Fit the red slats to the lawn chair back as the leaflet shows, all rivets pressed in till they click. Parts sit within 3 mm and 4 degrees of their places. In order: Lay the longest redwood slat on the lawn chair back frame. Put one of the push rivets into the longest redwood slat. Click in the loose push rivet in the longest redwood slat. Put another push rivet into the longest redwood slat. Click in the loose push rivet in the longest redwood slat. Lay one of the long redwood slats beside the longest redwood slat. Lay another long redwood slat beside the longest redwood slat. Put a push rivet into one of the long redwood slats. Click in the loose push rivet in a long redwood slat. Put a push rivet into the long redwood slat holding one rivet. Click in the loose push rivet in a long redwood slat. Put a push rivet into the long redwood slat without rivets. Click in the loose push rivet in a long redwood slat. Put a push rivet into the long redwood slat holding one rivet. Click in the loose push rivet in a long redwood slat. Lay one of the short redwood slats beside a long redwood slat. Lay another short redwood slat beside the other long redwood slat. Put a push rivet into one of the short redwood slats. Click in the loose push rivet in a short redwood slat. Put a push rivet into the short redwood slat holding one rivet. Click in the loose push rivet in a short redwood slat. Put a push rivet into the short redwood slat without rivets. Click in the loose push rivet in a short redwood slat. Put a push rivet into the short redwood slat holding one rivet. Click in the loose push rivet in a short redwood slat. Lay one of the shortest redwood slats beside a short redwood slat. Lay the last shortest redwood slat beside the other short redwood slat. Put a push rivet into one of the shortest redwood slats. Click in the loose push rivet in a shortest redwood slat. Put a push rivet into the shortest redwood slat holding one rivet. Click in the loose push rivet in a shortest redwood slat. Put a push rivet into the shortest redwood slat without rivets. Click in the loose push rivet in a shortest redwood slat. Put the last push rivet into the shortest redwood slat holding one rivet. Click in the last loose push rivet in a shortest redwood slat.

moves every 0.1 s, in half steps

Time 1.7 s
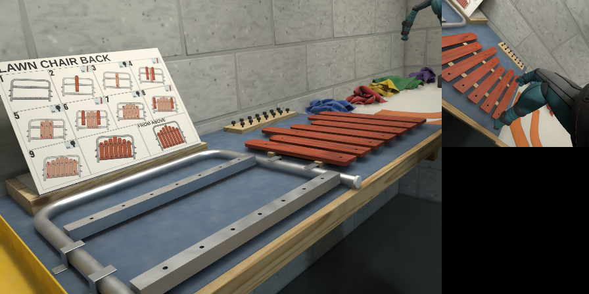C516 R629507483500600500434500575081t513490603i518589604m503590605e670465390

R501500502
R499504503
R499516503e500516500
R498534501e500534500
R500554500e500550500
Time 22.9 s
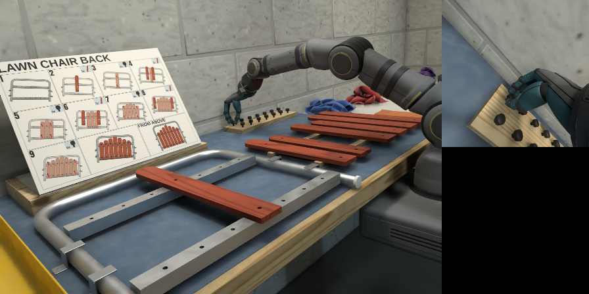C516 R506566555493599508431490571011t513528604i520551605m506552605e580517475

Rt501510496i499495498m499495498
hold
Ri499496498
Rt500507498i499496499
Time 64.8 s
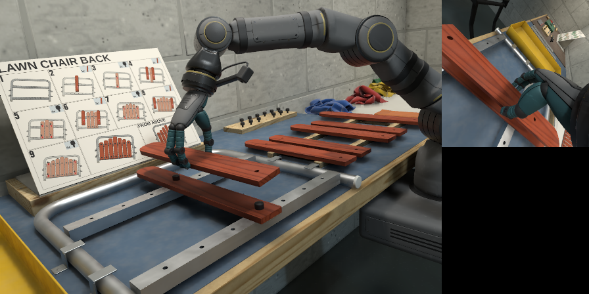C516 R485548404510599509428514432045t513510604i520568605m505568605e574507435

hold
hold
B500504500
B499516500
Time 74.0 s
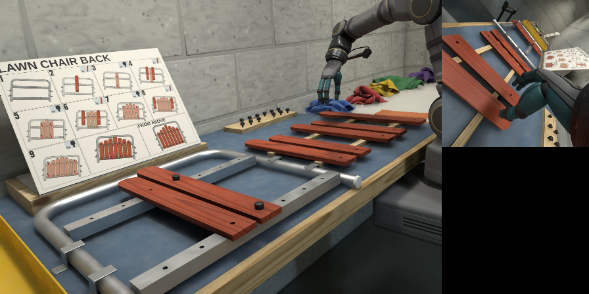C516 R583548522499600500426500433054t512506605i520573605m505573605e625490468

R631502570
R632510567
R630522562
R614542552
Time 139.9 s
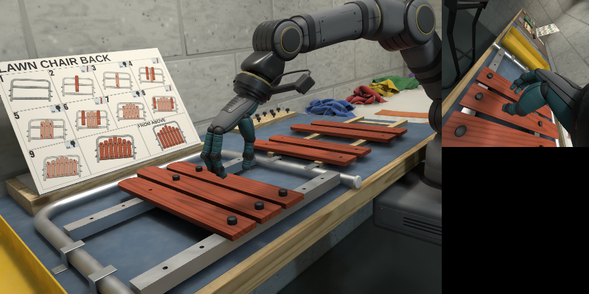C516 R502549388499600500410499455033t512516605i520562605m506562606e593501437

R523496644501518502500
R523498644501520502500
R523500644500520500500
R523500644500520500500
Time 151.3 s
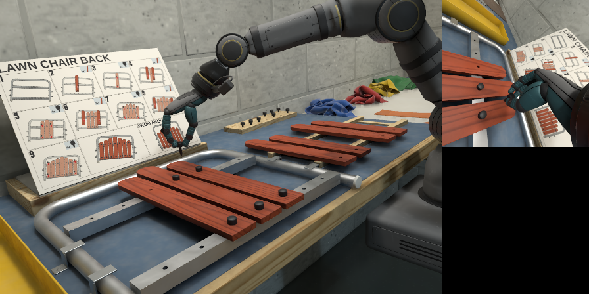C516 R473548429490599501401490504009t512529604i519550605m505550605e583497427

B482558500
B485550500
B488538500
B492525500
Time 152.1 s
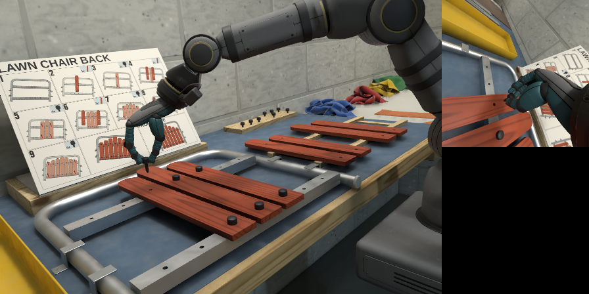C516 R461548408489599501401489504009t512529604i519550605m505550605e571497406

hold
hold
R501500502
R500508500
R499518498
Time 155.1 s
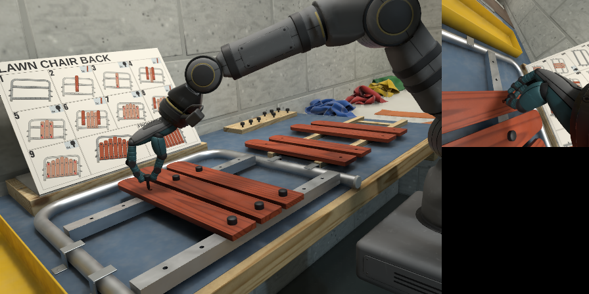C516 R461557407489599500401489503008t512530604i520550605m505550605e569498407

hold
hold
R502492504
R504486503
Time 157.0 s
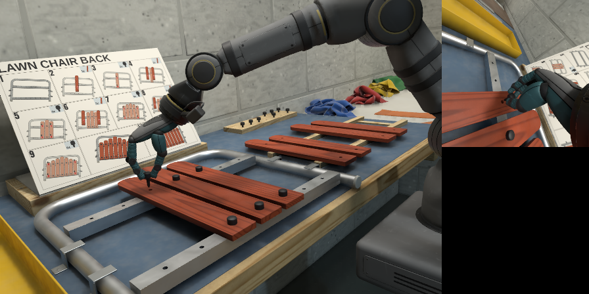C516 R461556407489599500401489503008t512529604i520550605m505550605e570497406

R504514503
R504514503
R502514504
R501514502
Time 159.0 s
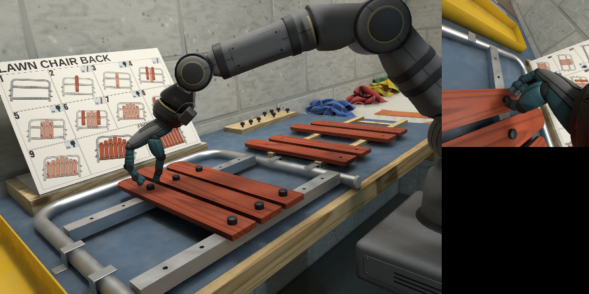C516 R461558408499600500400499504016t512525604i520554605m505554605e566500407

hold
Rt501499500
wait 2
R503498501t500505500i500495500m500495500
R503500501501498502500
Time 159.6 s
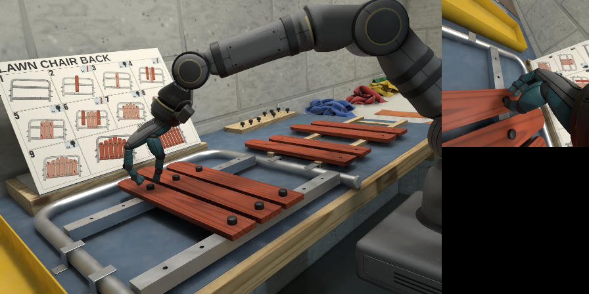C516 R461558407500600500400500504017t513525604i520554605m505554605e565501407

Ri500495500m500495500
R503504501t500504500i500495500m500495500
R503506501t500504500i500495500m500495500
R503508501t500504500i500495500m500495500
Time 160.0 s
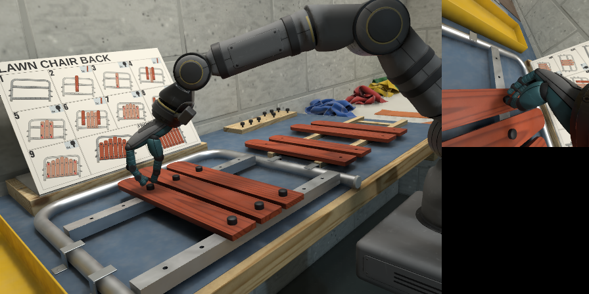C516 R461558407500600500400500503006t513530604i520548606m505548605e565501407

R501508502t500504500i500494500m500495500
R501510502t500505500m500496500
R501514502t500502499i499498499m500499499
R504520503t500507497i499496498m500496498
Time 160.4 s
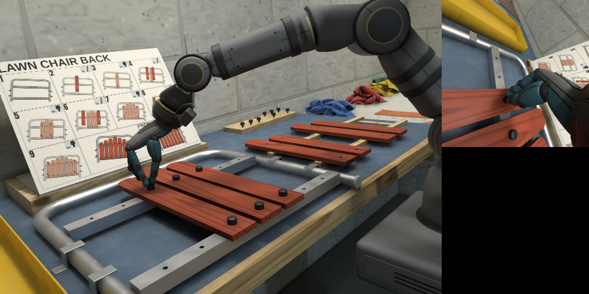C516 R461559407499600500400499503000t513533605i520543606m505544606e565501407

R503522501t501512496i498494498m500493497
R503526501t501513496
R499500503500500500500
R501500502499500498500
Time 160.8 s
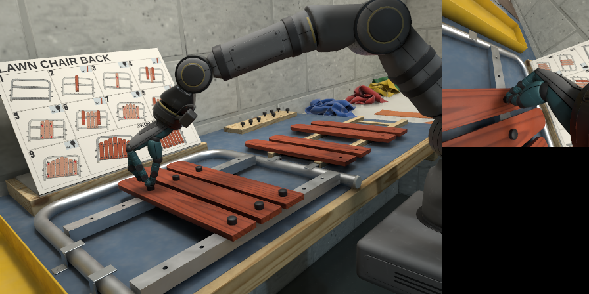C516 R461559408498600500400498503000t513534605i519540605m506545605e565501407

hold
Ri499496498
hold
hold
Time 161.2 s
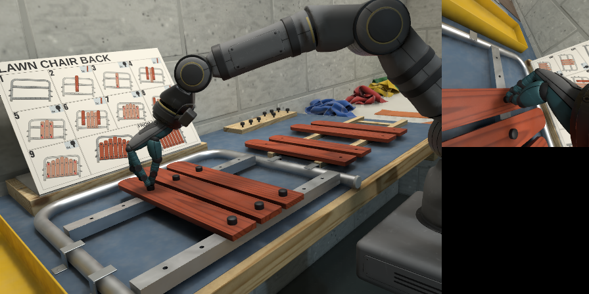C516 R461559407499600500400499503000t513535604i520541605m506541604e565501407

R501496502t501511496m499496498
R501490502
Rt501511496
hold
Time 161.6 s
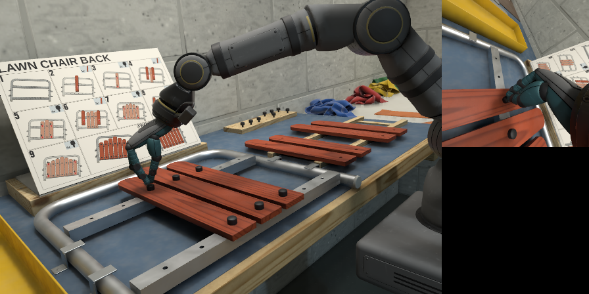C516 R461558407499600500400499503000t513536604i520541605m505541604e566501407

R503496501
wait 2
R501498502
R502492504499498498500t501507497i499498499m500499499
R504482505t500492501i502511502m501512502
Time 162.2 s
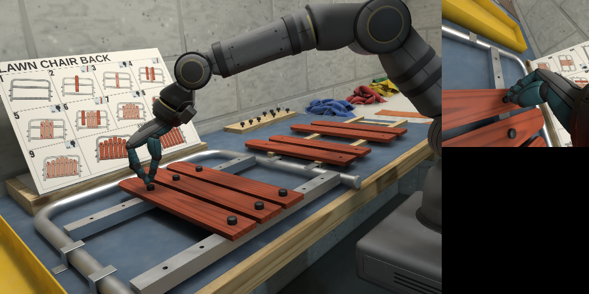C516 R461558407499600500400499503000t513536604i520541605m505541604e566500407

R519466516500494500500t500475501i501525501m501524501
R540454532500486500500t500473501i501527500m500525501
R568450554500478500500t500476500i499518499m500519500
R592460571500470500500i499512499m500512499
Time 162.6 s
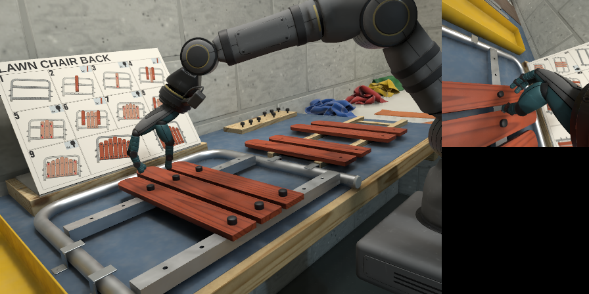C516 R466552411500600500400500497042t513512605i521567606m506566606e570497409

R607474584500464500500
R617486590500462500500
R618494594499464498500
R621498595499466498500
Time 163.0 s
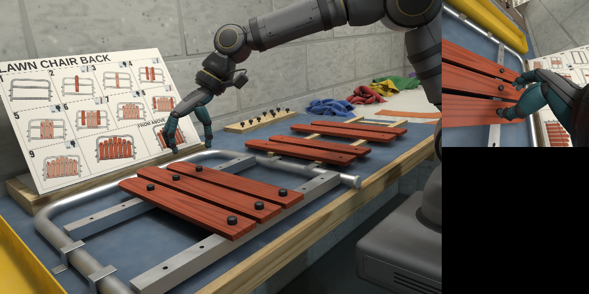C516 R481548423499600500402499480054t513506605i520573606m506573605e584491413

R621500595499468498500
R621500595499468498500
R620500593499470498500
R620500593499472498500
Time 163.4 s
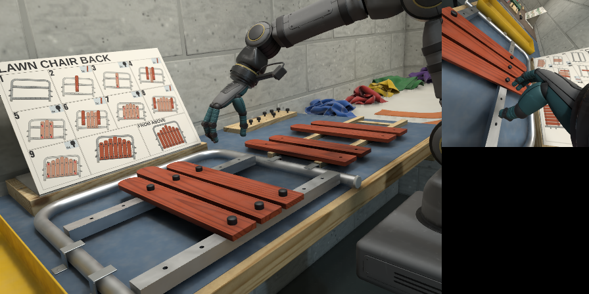C516 R503548440499600500408500461055t513506605i520573606m506573605e593489414

R621500595499474498500
R621500595499476498500
R621500595499476498500
R621500595499478498500
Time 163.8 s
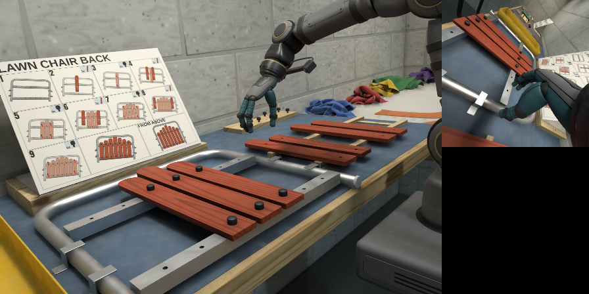C516 R522548455499600500414500448055t513506605i520573606m506573605e596488415

R621500595501480497500
R621500595501484497500
R621500595501486497500
R621500595499486498500
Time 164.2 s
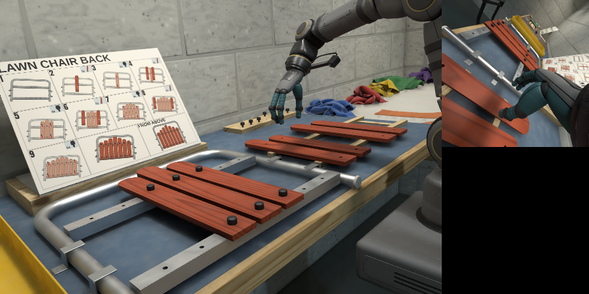C516 R542548470500600501420500440055t513506605i520573606m506573605e598489420

R621500595499488498500
R619500596499490498500
R618506594499492498500
R618514592499492498500
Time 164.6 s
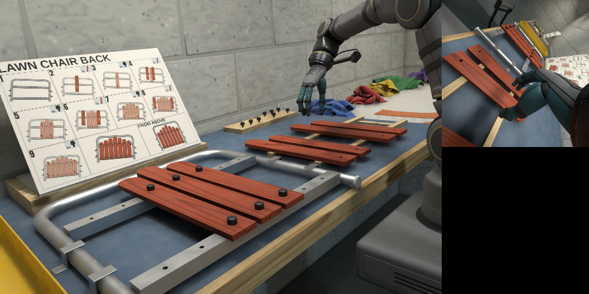C516 R561548485500600500424500435055t513506605i520573606m506573605e599493430

R609532583
R592552571
R564562551
R539558530
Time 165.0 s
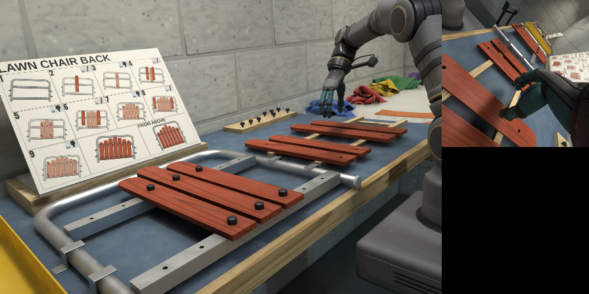C516 R577555497500600499426500433055t513506605i520573606m506573605e601498440

R518540514
R506522504
R501508502
hold
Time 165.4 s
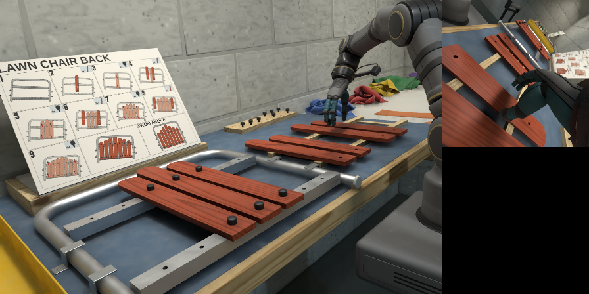C516 R579560499501600500426500433055t513506605i520573606m506573605e602500442

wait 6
R499500498
hold
hold
hold
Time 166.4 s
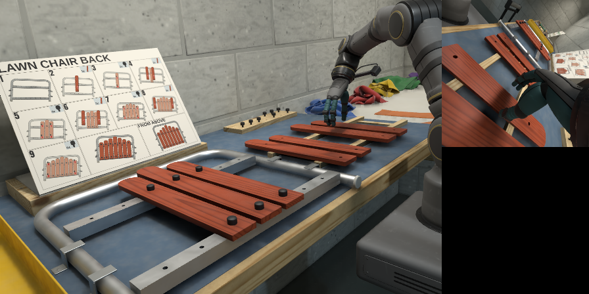C516 R579560499501600500425500433055t513506605i520573606m506573605e601500442

hold
R500512500501500502500
R500524500
R500534500
R500534500
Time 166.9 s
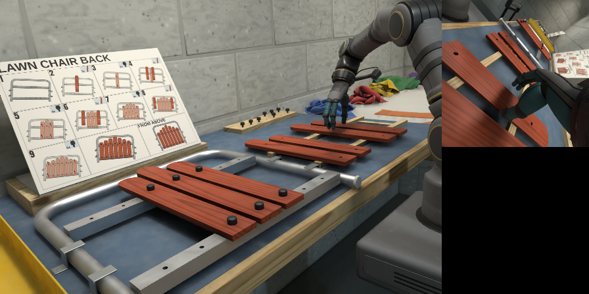C516 R579563499500600500425500433055t513506605i520573606m506573605e602500443

R498530501
R500522500
hold
R500506500
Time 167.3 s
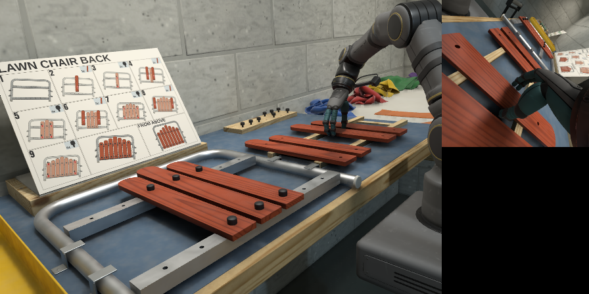C516 R579567499500600500425500433055t513506605i520573606m506573605e601501443

hold
hold
hold
Rt500504500i500496500m500494501
Rt500510500i500490500m500489501
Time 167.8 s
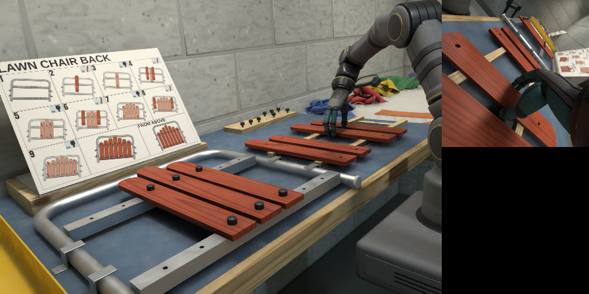C516 R579568499500600500425500433051t513507605i520571606m506570606e601501443

Rt500511500i500489500m500489500
Rt500499500i500497500m500499500
Rt500505499i499501499m499498498
Rt501511499i499499499m499496498
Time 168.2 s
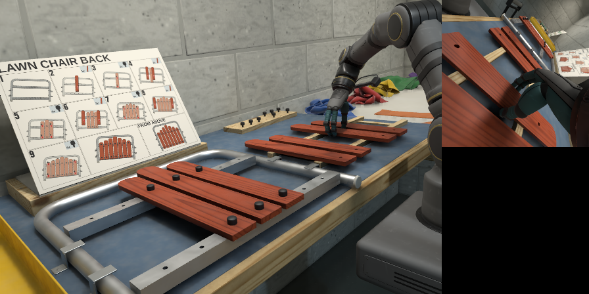C516 R579568499500600500425500433048t513507605i520567606m506567606e601501443

Rt501515498i499497499m499494498
Ri500495500
R500492500t500515498i500493499m500491498
R500482500
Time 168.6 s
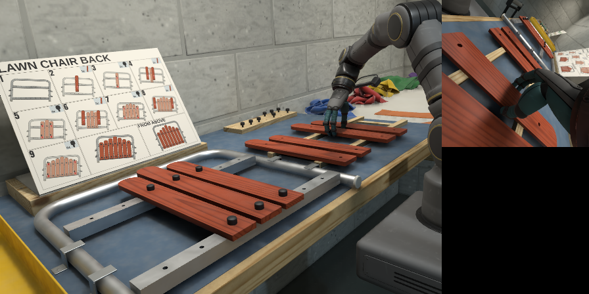C516 R579567499500600500425500433045t513510604i520568605m505568605e601501443

R500468500
R500454500i499493500
R500452500
hold
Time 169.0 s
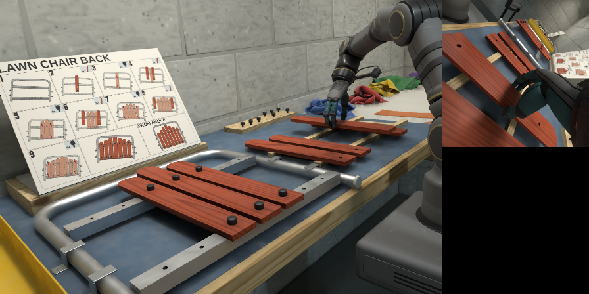C516 R579561499500600501425500433045t513510604i520568605m505568605e602500442

R500484500
hold
hold
hold
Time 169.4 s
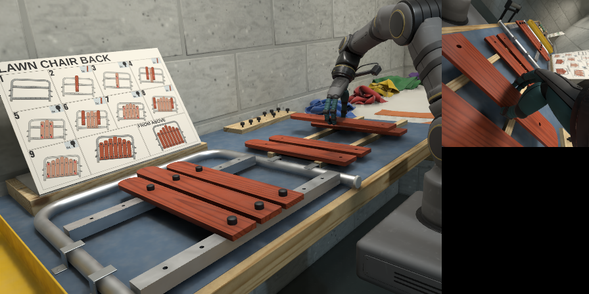C516 R579559499500600500426500433045t513510604i520568605m505568605e602499442

R497488499
R493476495
R477456484
R458446467
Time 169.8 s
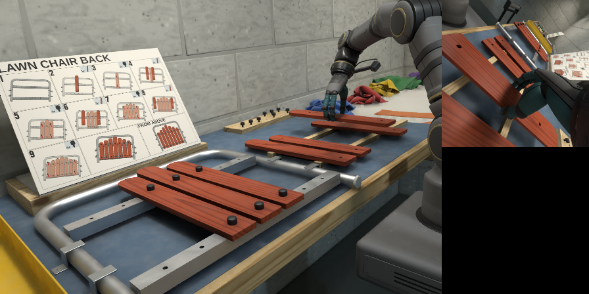C516 R577555497500600500425500433045t513510604i520568605m505568605e602499441

R430446447502498499500
R410456428
R395472415501498497500
R392486410501500497500
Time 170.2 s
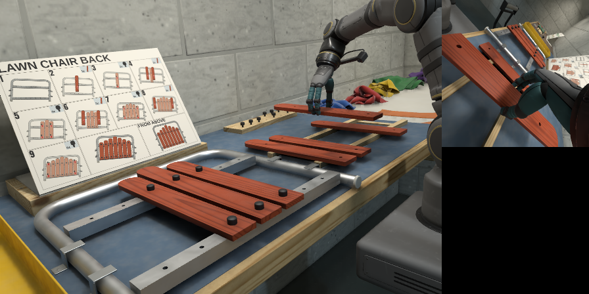C516 R563549486501600501426502433045t513510604i520568605m505568605e599493432

R391496406501500497500
R392498405
R392498403502500499500
R393498403502500499500t499514498i500493499
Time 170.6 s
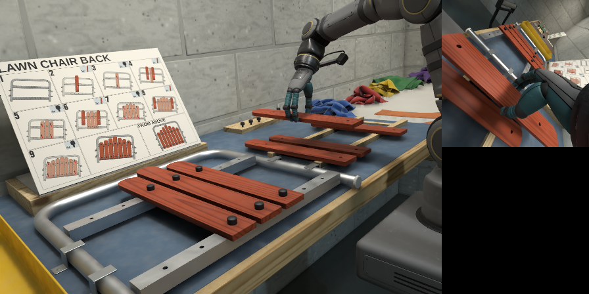C516 R547549473502600502426503433045t513510604i520568605m505568605e598490422

R393500403503500496500
R395500402
R396500399
R398498398502498499500
